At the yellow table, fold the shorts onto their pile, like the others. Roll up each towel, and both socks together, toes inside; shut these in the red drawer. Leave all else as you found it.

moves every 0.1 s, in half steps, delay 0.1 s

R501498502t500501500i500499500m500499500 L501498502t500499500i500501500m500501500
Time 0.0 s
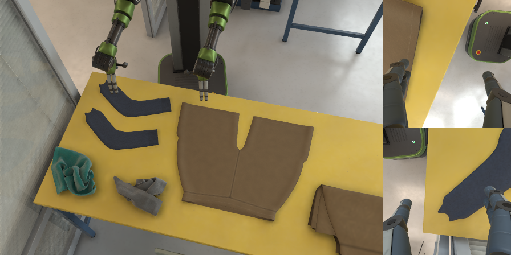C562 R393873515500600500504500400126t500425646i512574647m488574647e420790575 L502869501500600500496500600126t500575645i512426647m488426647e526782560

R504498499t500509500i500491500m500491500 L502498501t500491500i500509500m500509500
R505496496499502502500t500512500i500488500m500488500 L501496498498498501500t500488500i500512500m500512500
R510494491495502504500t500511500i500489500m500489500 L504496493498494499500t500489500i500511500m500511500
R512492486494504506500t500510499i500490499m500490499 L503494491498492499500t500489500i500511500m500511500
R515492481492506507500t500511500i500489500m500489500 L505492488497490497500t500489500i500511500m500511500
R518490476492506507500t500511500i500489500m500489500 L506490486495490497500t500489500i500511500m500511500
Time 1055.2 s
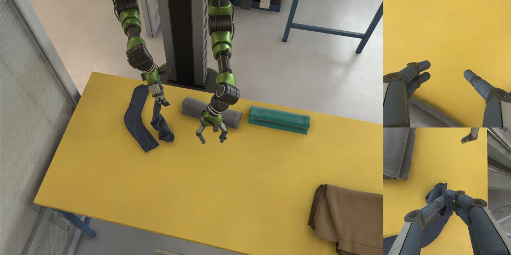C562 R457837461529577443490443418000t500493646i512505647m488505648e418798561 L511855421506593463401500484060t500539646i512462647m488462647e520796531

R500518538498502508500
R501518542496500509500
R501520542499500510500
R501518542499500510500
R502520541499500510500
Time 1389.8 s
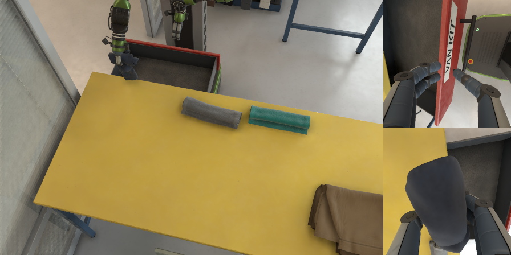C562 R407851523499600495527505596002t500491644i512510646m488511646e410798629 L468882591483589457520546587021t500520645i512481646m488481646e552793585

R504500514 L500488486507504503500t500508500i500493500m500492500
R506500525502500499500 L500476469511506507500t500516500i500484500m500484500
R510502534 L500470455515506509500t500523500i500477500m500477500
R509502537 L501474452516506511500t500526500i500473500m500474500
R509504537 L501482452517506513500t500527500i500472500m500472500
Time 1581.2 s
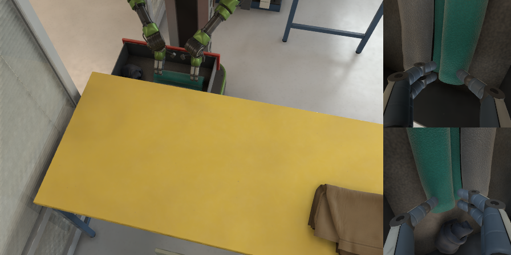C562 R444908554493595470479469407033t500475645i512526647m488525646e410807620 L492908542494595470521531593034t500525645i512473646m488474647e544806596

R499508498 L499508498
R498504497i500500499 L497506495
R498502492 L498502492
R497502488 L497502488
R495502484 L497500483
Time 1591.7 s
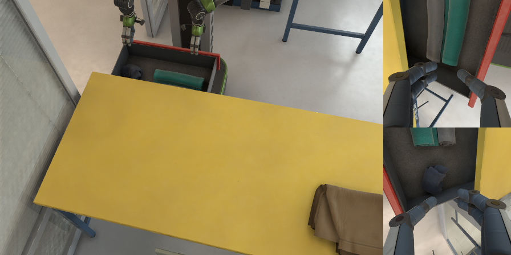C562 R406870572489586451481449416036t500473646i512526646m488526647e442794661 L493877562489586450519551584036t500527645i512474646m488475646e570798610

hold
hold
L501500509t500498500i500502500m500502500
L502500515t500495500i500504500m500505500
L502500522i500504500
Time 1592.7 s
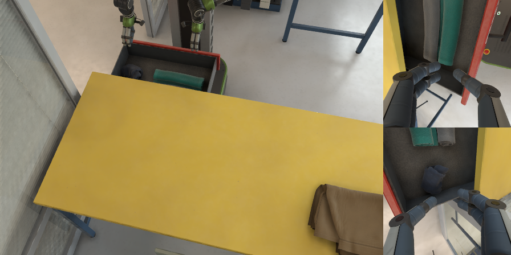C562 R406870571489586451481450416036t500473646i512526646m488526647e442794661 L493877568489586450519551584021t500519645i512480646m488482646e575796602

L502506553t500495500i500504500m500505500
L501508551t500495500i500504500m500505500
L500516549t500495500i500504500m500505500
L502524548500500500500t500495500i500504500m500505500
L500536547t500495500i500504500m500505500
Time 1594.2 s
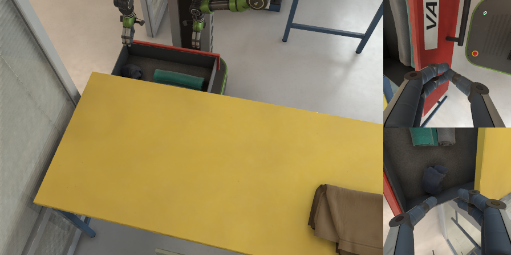C562 R406870571489586451481450416036t500473646i512526646m488526647e442794661 L493900589488585448519553583000t500502644i512495645m488496646e566801576

L498554497496500500500i500499501m500502500
L498546497t500499500
L501540497498500501500t500499499m500502499
L501532497498500501500t500499499
L501524497
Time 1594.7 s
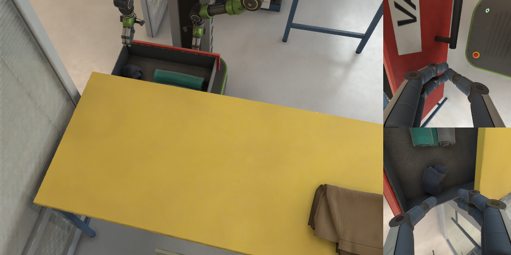C562 R406870571489586451481450416036t500473646i512526646m488526647e442794661 L493910588488583446519555581000t500504645i512494646m488496647e560803577

L499514498
hold
hold
hold
L498500497
L499500494
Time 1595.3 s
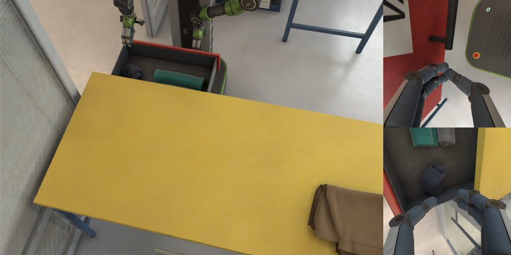C562 R406870571489586451481450416036t500473646i512526646m488526647e442794661 L493913588488583446519556581000t500504644i512494646m488496646e559804578

L498500489498500501500
L498500485
L496500482
L494500478
L493500474497500499500
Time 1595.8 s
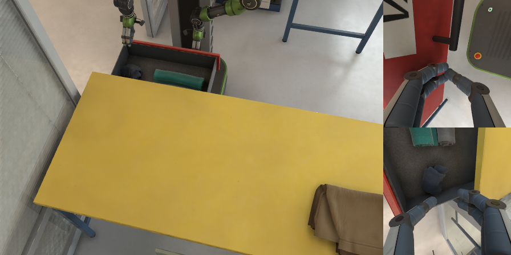C562 R406870571489586451481450416036t500473646i512526646m488526647e442794661 L492914585487583445518556581000t500504644i512494646m488496646e559804579

L492500472
L490500469
L489502462497502502500
L487504452
L486504450498500501500
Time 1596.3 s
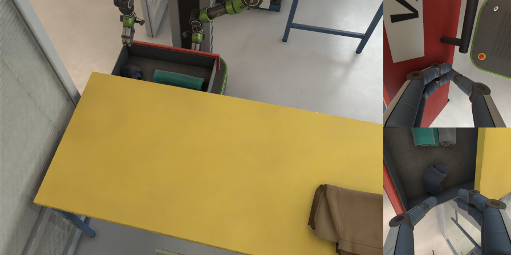C562 R406870572489586451481449416036t500473646i512526646m488526647e442794661 L491913580487582444518558580000t500506645i512499644m488499645e561804583

L485504448498500501500t500497499
L485504448497500499500
L485504448m500498501
L486504450498500501500
L486504450498500501500i500494501
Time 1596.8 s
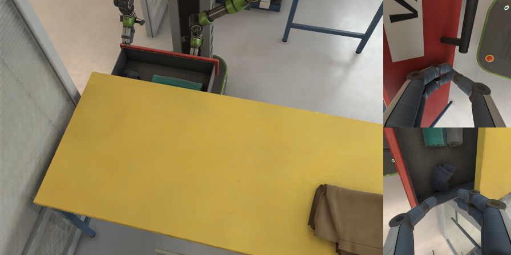C562 R406870571489586451481450416036t500473646i512526646m488526647e442794661 L489913571486580442518560578000t500506645i512499644m488499645e560804590

L486504450m500498500
L485504448498500501500
L485504448t500498499i500494502
L484504447498500501500
L485504448m500497501
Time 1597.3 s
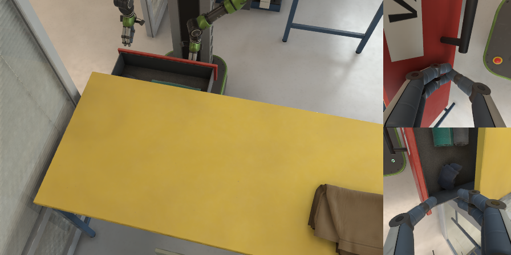C562 R406870571489586451481450416036t500473646i512526646m488526647e442794661 L487914563486579440518562577000t500506645i512499644m488499645e558805596

L485504448498500501500
L485504448t500498499
L484504447498498501500i500494502
L484504447
L484504447497500499500
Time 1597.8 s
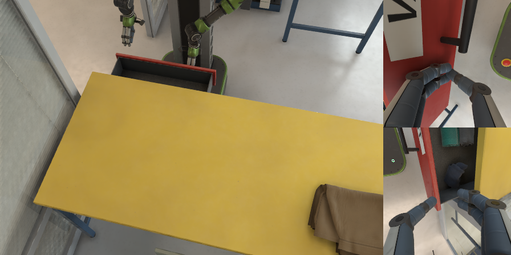C562 R406870572489586451481449416036t500473646i512526646m488526647e442794661 L485914553485577438518563575000t500506645i512499644m488499645e552806599

L484504447
L483504445498500501500
L483504445
L483504445498498501500
L483504445i500494502
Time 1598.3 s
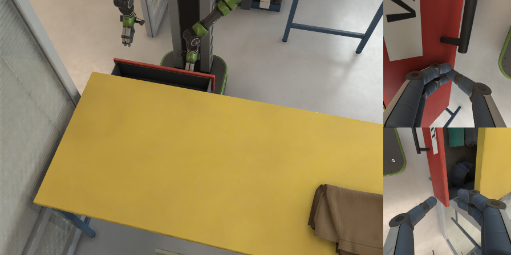C562 R406870571489586451481449416036t500473646i512526646m488526647e442794661 L483914545485576437518565574000t500506645i512499644m488499645e546807600

L483502445498500501500
L483502445
L483502445498500501500
L483502445m500496501
L483504445498498501500t500499499
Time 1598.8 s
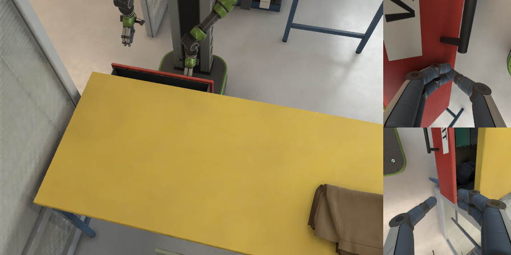C562 R406870571489586451481450416036t500473646i512526646m488526647e442794661 L481914537485575436518566573000t500506645i512499644m488499645e542808599

L483504445
L482502448498500501500
L484502451
L484502456
L485502460m500496501
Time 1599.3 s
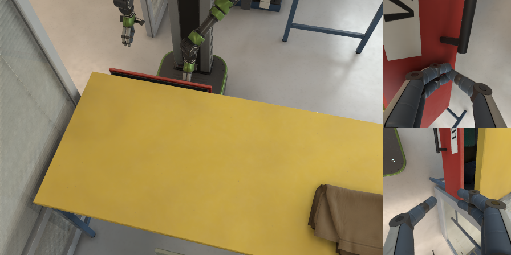C562 R406870571489586451481450416036t500473646i512526646m488526647e442794661 L479914529484573434518568571000t500507644i512499644m488499645e537809596

L486502462
L486502466498500501500
L488502470
L489502474
Li500494502
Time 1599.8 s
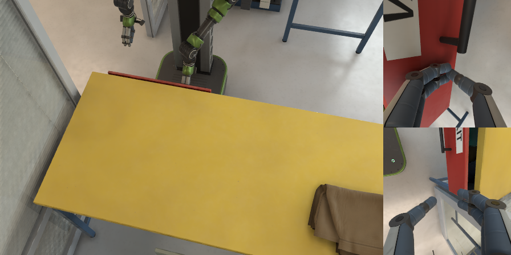C562 R406870571489586451481450416036t500473646i512526646m488526647e442794661 L478914524484573433517569570000t500507644i512499644m488499645e534809594

hold
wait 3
L492502484
L491502482
L489502478
L490502476
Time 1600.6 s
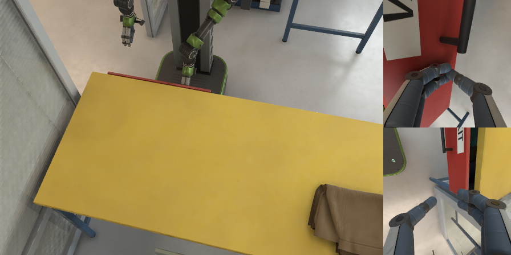C562 R406870571489586451481450416036t500473646i512526646m488526647e442794661 L478915523484572433517569570000t500507644i512498644m488499645e533809594

L489502474501498502500
L489502474
L489502474
L489502474500500500500
L489502474
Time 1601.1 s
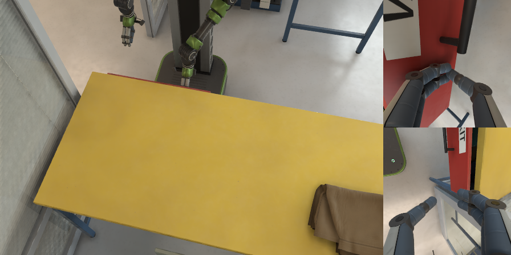C562 R406870571489586451481450416036t500473646i512526646m488526647e442794661 L477915521484572432516569570000t500507644i512498644m488499645e532809592

L488502472498500501500
L488502472
L488502472
L488502472
L488502472
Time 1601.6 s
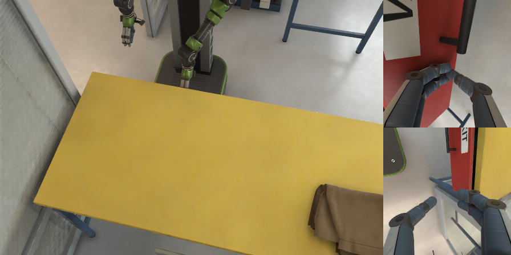C562 R406870571489586451481450416036t500473646i512526646m488526647e442794661 L477915518484571431516570569000t500507644i512498644m488499645e531809591

L489502474500500500500
L489502474
L488502472498500501500
L489502471
L489502471
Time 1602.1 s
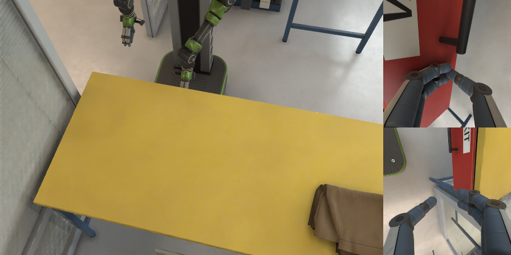C562 R406870571489586451481450416036t500473646i512526646m488526647e442794661 L476915516484570431516571568000t500507644i512498644m488499645e529809590

L489502474
L489502474501498502500
L489502474
L489502471
L489502471500500500500
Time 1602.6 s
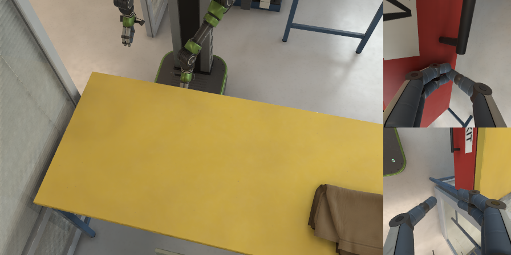C562 R406870571489586451481450416036t500473646i512526646m488526647e442794661 L475915513484570430516572568000t500507644i512498644m488498645e527809588

L489502471498500501500
L489502474
L488502472
L488502470
hold
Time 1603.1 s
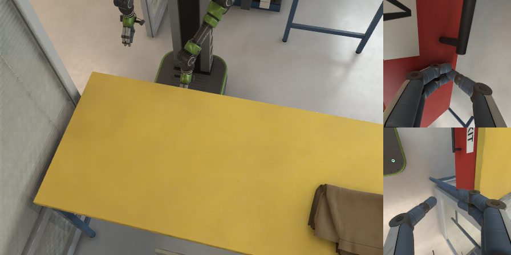C562 R406870572489586451481449416036t500473646i512526646m488526647e442794661 L475915512483569429516573567000t500507644i512499643m488499644e527809587

L496502498
L497502499m500494502
hold
hold
Lm500497501
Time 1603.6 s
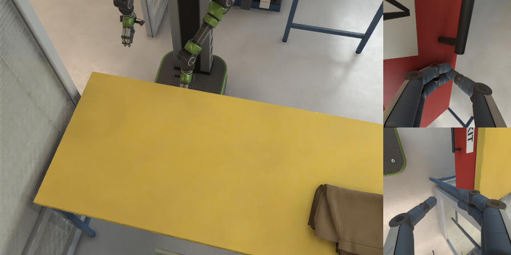C562 R406870571489586451481450416036t500473646i512526646m488526647e442794661 L475916512483569429515573567000t500506644i512498644m488498645e527809588

hold
Rt500492499i500508500m500508500 L495498496t500505502i500490504m500491503
Rt500484499i500516500m500517500 L497496502t500529507i500469508m500465509
R500500500t500477499i500523500m500524500 L500494512502500499500t500558505i500441506m500446507
R501498502t500474500i500527500m500527500 L503488520503500501500t500563498i500443503m500441502
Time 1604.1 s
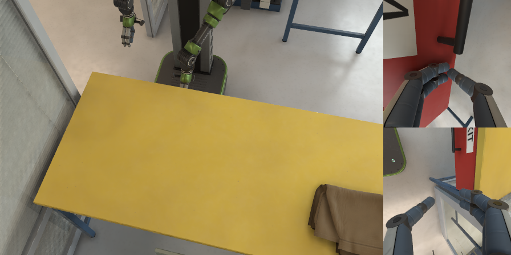C562 R406870571489586451481450416057t500462645i512536646m488536647e442794661 L476916513484569430516572568017t500522649i512487648m488488649e528809589

R502498503t500473500i500525500m500527499 L503482520503500501500i500444497m500440496
Rt500478501i500522501m500521500 L501478521i500442490m500440489
Rm500514500 L501478521501500502500i500440481m500437479
Rt500491499i500510499m500509499 L501478521501500502500t500501499i500444476m500441473
Ri500505499m500505500 L502476518503500501500i500453475m500449471
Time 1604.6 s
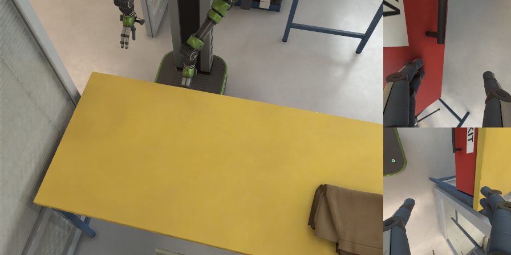C562 R406869572489586451481449416123t500429646i512569648m488569647e442794661 L479914522485572432517570570117t500576645i512441651m488444654e534809594

Rm500502500 L503474520i500466478m500461473
Rt500499500 L505476520506500501500i500479484m500477481
L510478527507500500500t500499501i500491492m500493493
L513472532504500500500t500499500i500497496m500501498
L515470536503500501500i500500499m500506502
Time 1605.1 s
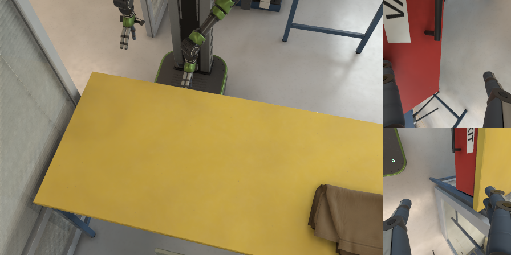C562 R406870571489586451481450416126t500425645i512574647m488574647e442794661 L481911527485574435517567572126t500576645i512404635m488404634e539808598

L521476539503500498500i500517510m500516510
L521476534504500500500i500520511m500519512
L519474531504500500500i500516508m500516510
L521474530506500499500i500508502m500511506
L518470529
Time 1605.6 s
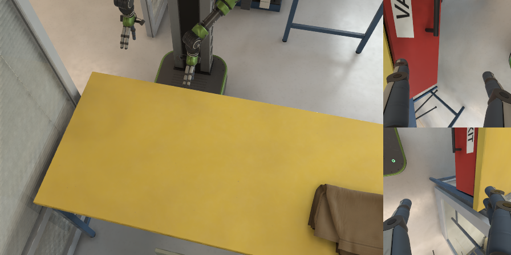C562 R406870572489586451481450416126t500425645i512574647m488574647e442794661 L484905535485576437517565574126t500575645i512425648m488421644e546807604

L521470530505500497500
L521468530506500499500
L522468529506500499500
L521466527506500499500
L520464525
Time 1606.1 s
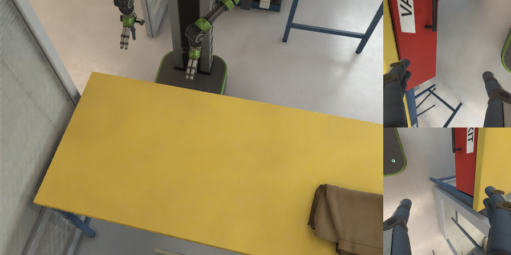C562 R406870572489586451481450416126t500425645i512574647m488574647e442794661 L489898541486579440518561577126t500575645i512427647m488426646e554804610

L522462524506500499500
L521462522506500499500
L523460521506500499500
L523460521506500499500
L523458521506500499500
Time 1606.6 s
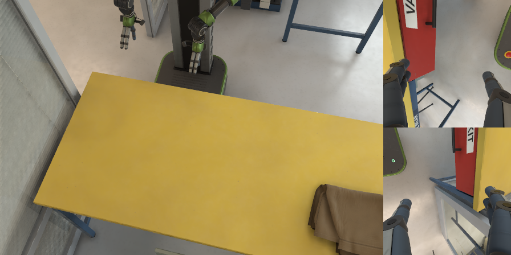C562 R406870572489586451481450416126t500425645i512574647m488574647e442794661 L493891546486581443518558579126t500575645i512426646m488426646e558801614

L521456520506500499500
L523454519506500499500
L523454519505500497500
L524452516505500497500
L523452514506500499500
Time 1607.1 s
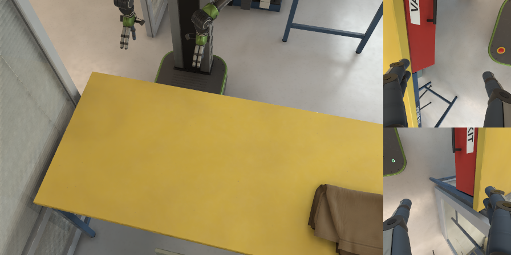C562 R406870572489586451481450416126t500425645i512574647m488574647e442794661 L498882550487584447519554582126t500575645i512426646m488426646e563798619

L523452511506500499500
L522454510506498499500
L519460507
L515468505503500498500
L509478504503500498500
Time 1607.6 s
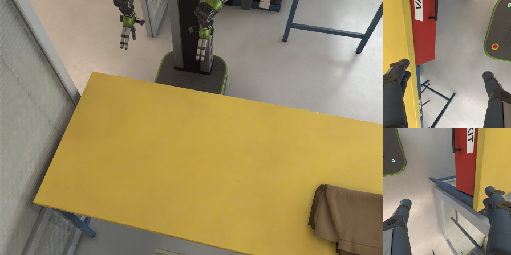C562 R406869572489586451481450416126t500425645i512574647m488574647e442794661 L502872553488586450519551584126t500575645i512426646m488426646e564795625

hold
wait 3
L500500500
hold
hold
hold
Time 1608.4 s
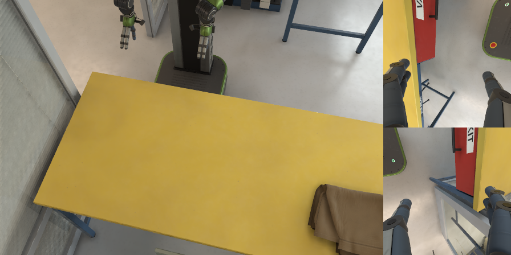C562 R406870571489586451481450416126t500425645i512574647m488574647e442794661 L504869554489587452519549585126t500575645i512426646m488426646e564794627

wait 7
R499500498
hold
hold
hold
E508498
E532492
E566484
E597477
E613473
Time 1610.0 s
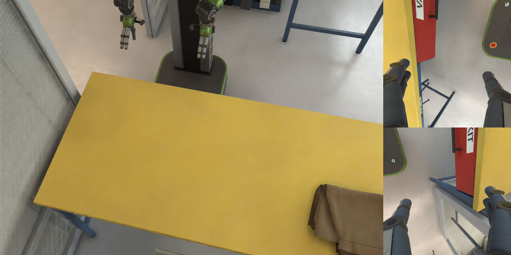C562 R406870571489586451481450416126t500425645i512574647m488574647e442794661 L504869554489587452519549585126t500575645i512426646m488426646e564794627

E611474
E589479
E555487
R500500500
hold
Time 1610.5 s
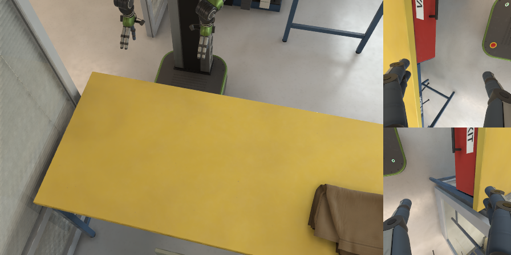C562 R406870571489586451481450416126t500425645i512574647m488574647e442794661 L504869554489587452519549585126t500575645i512426646m488426646e564794627

hold
hold
hold
hold
hold
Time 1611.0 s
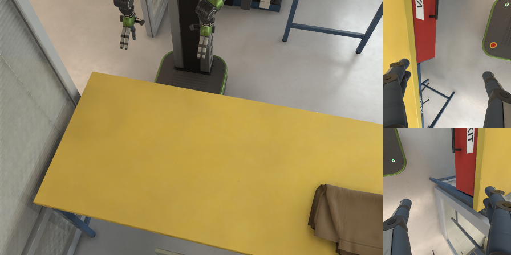C562 R406870571489586451481450416126t500425645i512574647m488574647e442794661 L504869554489587452519549585126t500575645i512426646m488426646e564794627

hold
hold
hold
hold
hold
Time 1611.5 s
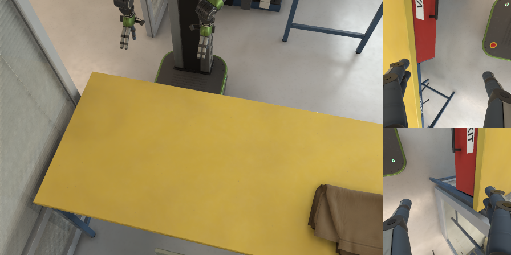C562 R406870571489586451481450416126t500425645i512574647m488574647e442794661 L504869554489587452519549585126t500575645i512426646m488426646e564794627

done
